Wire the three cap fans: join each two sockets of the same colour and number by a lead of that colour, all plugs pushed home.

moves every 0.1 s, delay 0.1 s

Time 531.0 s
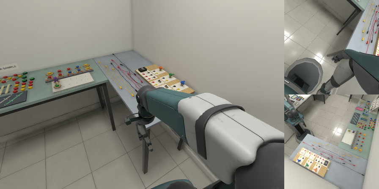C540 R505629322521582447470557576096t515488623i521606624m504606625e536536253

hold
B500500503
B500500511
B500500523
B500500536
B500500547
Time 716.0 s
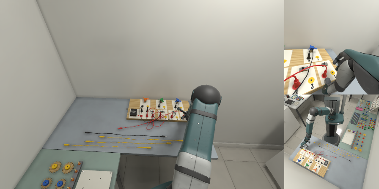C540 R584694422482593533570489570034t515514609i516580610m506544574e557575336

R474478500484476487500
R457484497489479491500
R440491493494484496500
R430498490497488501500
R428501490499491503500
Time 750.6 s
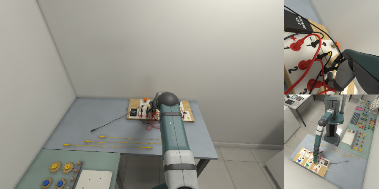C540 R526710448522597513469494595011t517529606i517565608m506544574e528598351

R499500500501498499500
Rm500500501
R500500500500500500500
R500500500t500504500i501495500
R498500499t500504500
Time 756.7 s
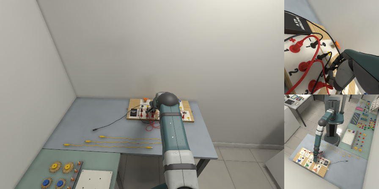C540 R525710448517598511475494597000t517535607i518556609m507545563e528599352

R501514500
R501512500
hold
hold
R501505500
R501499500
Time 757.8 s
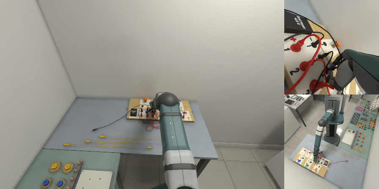C540 R525711447517598510475494597000t517535608i518555609m507545563e528599351

Rt499488502i498516501m500498508
R500502500t498479502i497525501m500500507
Rt498477503i496527502m500500506
R500497500t499479501i498514501m500501505
R498487498t499487498i499504500
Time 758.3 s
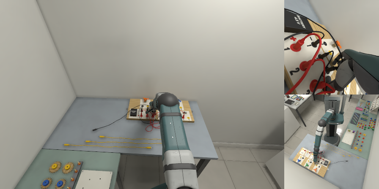C540 R525711447517598510475494597034t515514610i515582610m507543573e528599351

R495476497499500501500t499491497i500499500
R489464495498502503500t500496498
R482455493497505506500t500499499i500499500
R470453488496508510500t501501499
R458459483494509512500t501503499
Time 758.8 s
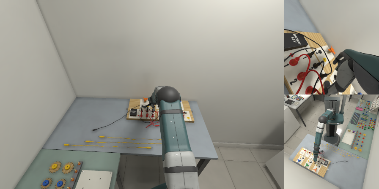C540 R517693444509599506482496598041t514507609i515581610m507544574e525584346

R445474478495505511500t501503499
R437489475497500508500t501503500
R433499474498497506500t500503501
R431502474499496506500t500503501
R430502473499495506500
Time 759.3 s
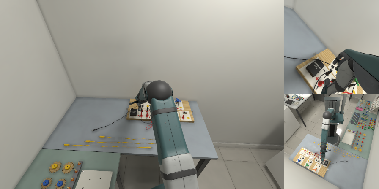C540 R485686431494600501483498599036t515512609i515580610m507544574e513575339

R430502473499495505500
R431503473498495505500
R431504474498495505500
R433506475498495505500
R436510475498494504500
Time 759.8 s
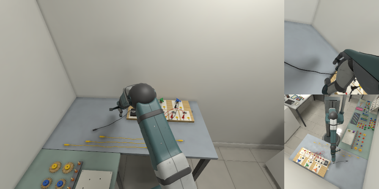C540 R450688417485599497474499597034t515513609i515580610m507544574e498577335

R440516476499494503500
R444522478499494503500
R449528480499493502500
R455530482500493501500
R465527486500494501500
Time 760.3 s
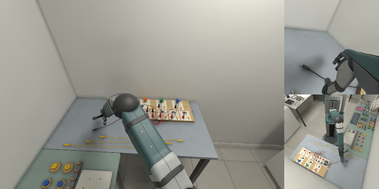C540 R423700406483598493463500593034t515513609i515580610m507544574e484588333

R475520489500496500500
R487510494
R495503498
R499500500501500501500
hold
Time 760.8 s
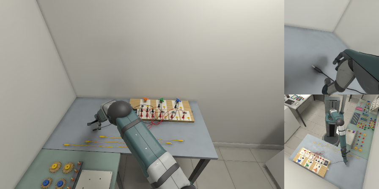C540 R416705404483598492459500591034t515513609i515580610m507544574e480594333

R500500499500500500500
hold
hold
R498502500t501505497i501494497
R495505500500500501500t502513497i502488497
R491509498i502489498
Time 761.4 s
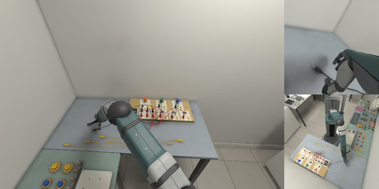C540 R415706403483598492459500591030t515516608i516577609m507544574e479595333

R489511497500500501500t502511499i502489500
R489514496499500501500t501507500i501495500
R489514497t500501500i500498499
R492514498500500501500t500504497i501491495m500499498
R496513499t500499500i500499500m500499500
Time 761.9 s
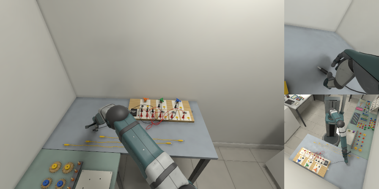C540 R410712402481598491459500591012t517528607i518565607m507544574e476602332

R499513499t500500499i500499500
R500513499t501510497i501492498m500500498
R500511500t500501500i499502501m500501500
R500508501
R501505500t500495502
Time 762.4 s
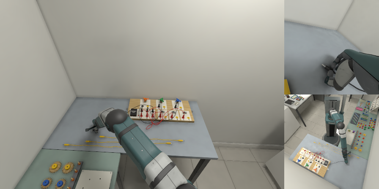C540 R409719402480598491459500591004t518533605i518560606m507544573e476607333

R500502500
hold
Rt500498502i500501501
Rt500503501i500496501
hold
Rt500504500i500495500
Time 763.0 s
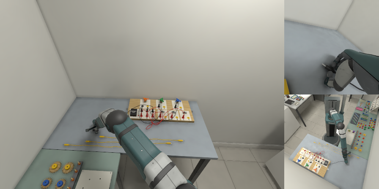C540 R409719402480598491459500591007t518531606i518563608m507544574e475608333

Ri501495500
Ri501495500
Ri500498500
Rt500501499i500498498m500500499
Rt501505497i501495496m500500497
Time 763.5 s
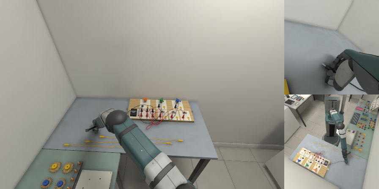C540 R409719402480598491459500591002t518534606i519558608m507544574e476608333

Rt501508496i502492495
Rm500500497
Rt501509497i502491497m500500497
Ri501491497m500500497
Rm500500497
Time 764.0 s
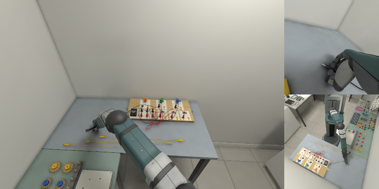C540 R409719402480598491459500591000t518535605i520556607m507544569e476608333

R500500500t501510496m500500497
R501491500
R502479500i501491495m500500497
R514467504503499499500t501506497i501494497m500500497
R529462508506497497500t501503498i501496498
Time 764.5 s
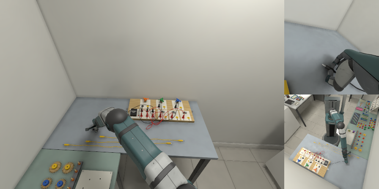C540 R410714402480598492459499591000t518536606i519556608m507544565e477600333

R543463513509495495500t501504498m500501498
R553466516511494493500t501506497i501495497
R559469518512494491500t501507497i501494496
R561472518512494490500t501508497i501493496
R563476519512494489500t501509496i502492496
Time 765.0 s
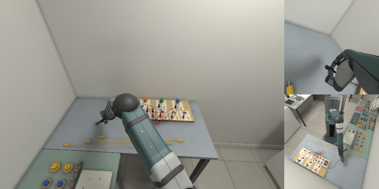C540 R435696410491599509450488586001t518535606i519556607m507545563e491580333

R565481520513495488500t501510495i502491495
R568488521513495487500
R570494521513496486500t501510495i501490494
R571497522513496485500t501509496i501491495
R571498522513497484500t501510496i501490495
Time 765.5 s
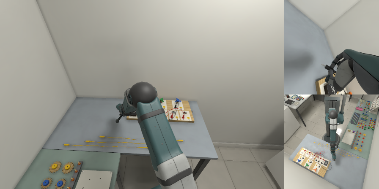C540 R470688421511594532439481577000t518536606i520556607m507545563e506573335

R571499522512497483500t501509496i500491496
R571500522511498483500t501508496i500492496
R571500522510498482500
R572500522510498481500t502510495i502490494
R572501522510498480500
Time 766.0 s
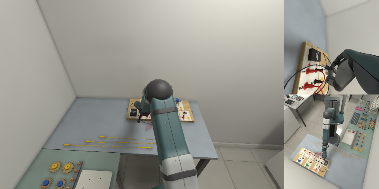C540 R507687433536578551430486570000t517536606i518556608m507545563e520575340

R568501523509499480500
R543502531507497483500
R511504540505494486500
R480505543503493492500
R460505540502492497500
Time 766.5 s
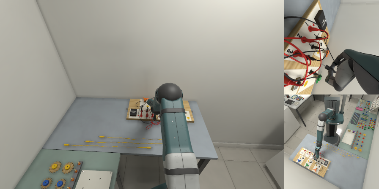C540 R527688450552558563423500564000t518536606i519556608m507545563e525586347

R450505537501493500500
R449508535500493500500
R459515527500495500500
R471523516500497501500
R484527507500498501500
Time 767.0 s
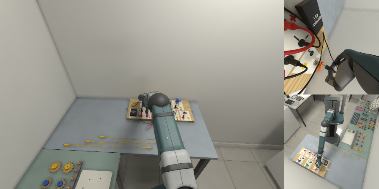C540 R507693467546556568417501556000t518536606i519556608m507545563e518604351

R491525502
R496516500t502509496i502491495
Rt501506497i501494497
Rt501504498i501495498
hold
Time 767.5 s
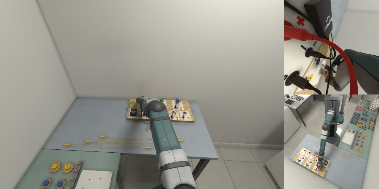C540 R504702469545557569416500555000t518535606i519556608m507545563e517611352

hold
hold
R497502504499501503500
R496504507498502505500
R497507505498502504500
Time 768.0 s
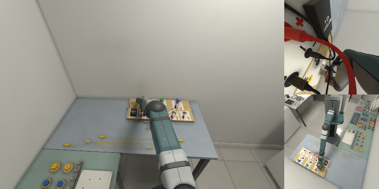C540 R503702470544558568417498556001t518535606i519556608m507545563e516614353

R500508500
R504507492
R507503487501501500500
R508499485
R507499487500501500500
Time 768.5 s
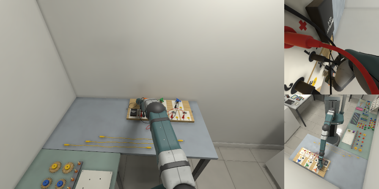C540 R505705467544560567418497557001t518535606i519556608m507545563e517611352

R503500494
R500499503
R496499510
R494499513500500500500
R495499509
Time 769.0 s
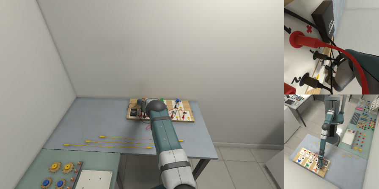C540 R505704467544560566418497558001t518535606i519556608m507545563e517613353

R498500504500500500500
R499499501
hold
hold
hold
R501500500
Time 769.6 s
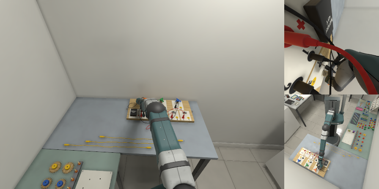C540 R504704469544560567418497557001t518535606i519556608m507545563e517614353

R501500500499500500500
hold
R500500500
R500502500
R500504500
R499504499
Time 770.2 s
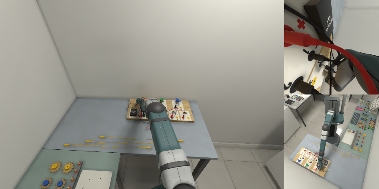C540 R504705469544561566418497557001t518535606i519556608m507545563e517614353

R499504498
R499502498
R499501498499500501500
R498500497498501502500
R497500496497502503500
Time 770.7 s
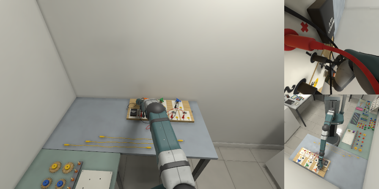C540 R504706468544562565419497558001t518535606i519556608m507545563e516614353

R497500495497502504500
R497500495496503505500t500507497i501493496
R498500497494504507500t500508497i501492496
R498500498491506509500t500507497i501493496
R499500499488509511500t501505498i501494497
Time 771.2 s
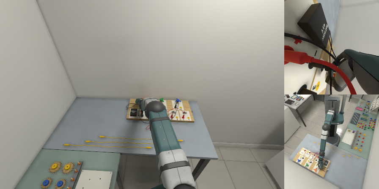C540 R502706465541573556423494564001t517535606i518556608m507545563e516612352

R499500499488510512500
R500502500492507508500
R501503500497503503500
Rt501506497
Rt501507497i501493496
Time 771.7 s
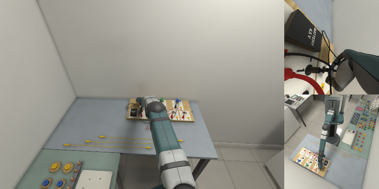C540 R502707465537583542431494572001t517535606i518556608m507545563e517613353

Rt502509496i502492495
Rt501507497i501493496
Rt501506498i501494497
hold
R500500501t502508496i502492495m500500501
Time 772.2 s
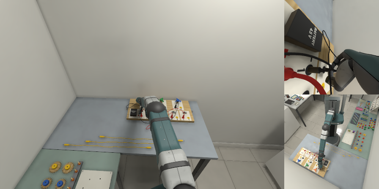C540 R502707465537583543431494572001t517535607i518556609m507545563e517613353

R499501501t502513493i503488492
R499501501t502514492i503487491
R499502501t502515492i503486491
R500504501t503518490i504483489
R500507500t503521487i504481486m500500499
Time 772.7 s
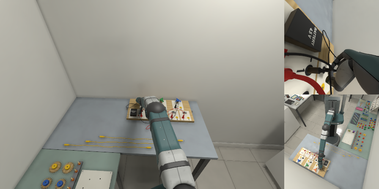C540 R502708465537583543431494572001t517535606i518556609m507545564e516614353

R500510500t504523485i505479483
R500512500t505525483i506476481
R500512500t506527481i506475479
R500512500
R500510501
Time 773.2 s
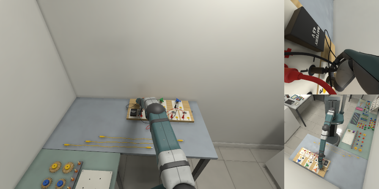C540 R502710466537582543431493572001t516535606i518556608m507545562e516616354

hold
hold
R500503501
R500499501
R500498501
Rt506528480i507474479
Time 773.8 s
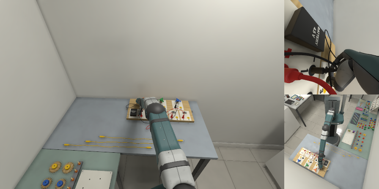C540 R502710465537583542431494572000t516535607i519556609m507545562e516615353

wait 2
R500501501
R500503501t504519489i504484487m500499503
Rt501500500i500505498m500498507
Rt498482503i497522501m499500508
R500501501t499479504i497526502m499500510
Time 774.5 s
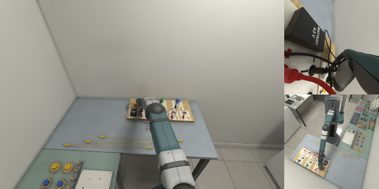C540 R502710465537583543431494572001t516535607i519557608m507543566e516615353

R499499501t499480502i497522502m499501510
R496491496i499508500
R492482492499500501500t501497499m500501506
R489472489496503505500i500499500m500501504
R489468486493508510500m501500500
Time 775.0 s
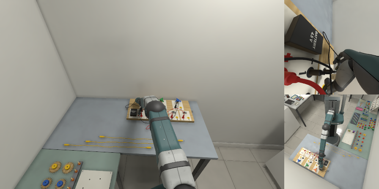C540 R499705462535584542431493572034t515513610i515581610m506544576e515606351

R491467487489515516500m500500498
R492470489486520521500t499500500
R491472488485524522500
R488475483487525522500
R479482470491524523500
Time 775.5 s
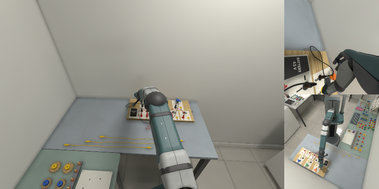C540 R494689455514598515460492591034t515514609i515581610m506544575e515592348

R469490456495522524500
R462498445499520525500
R459502440500518525500
R458504438500516526500
R457505438499515527500
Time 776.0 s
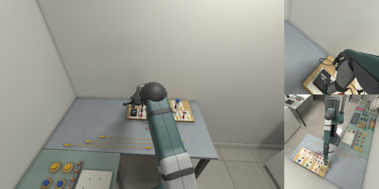C540 R475686429475596511500489599034t515514609i515581610m506544575e508574337

R457507437497513526500
R457511439496510525500
R459518445497505520500
R462527450497501515500
R467535457498497508500
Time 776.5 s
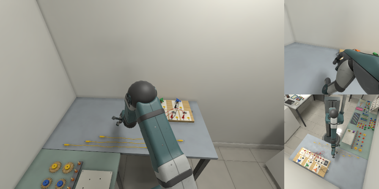C540 R453691399440579515520497598034t515514609i515581610m506544575e496573332

R472539463499494504500
R478534472499494501500
R484525480499495500500
R491514489
R496505496
